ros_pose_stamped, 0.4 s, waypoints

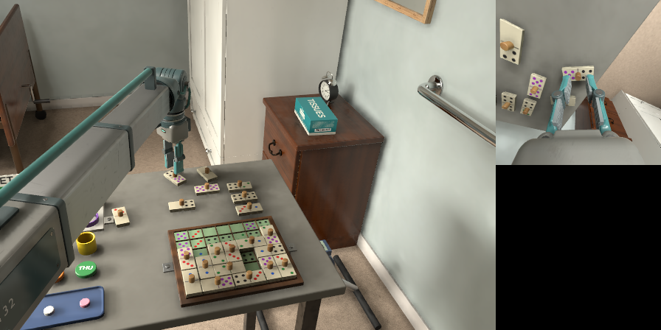R 590 -699 848, 0 0 -100, 100 1 0, 26. Base. Camera -230 -140 1485, 59 -60 -54, -69 -72 4
pose: {position: {x: 0.5900, y: -0.6994, z: 0.8482}, orientation: {x: 0.704, y: 0.710, z: 0.001, w: 0.000}}
gripper: {position: 0.0257}
base: {forward: 0.0000, left: 0.0000, turn_left: 0.000}

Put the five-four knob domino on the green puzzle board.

pose: {position: {x: 0.5888, y: -0.6992, z: 0.8304}, orientation: {x: 0.705, y: 0.710, z: 0.002, w: 0.000}}
base: {forward: 0.0001, left: 0.0001, turn_left: 0.000}
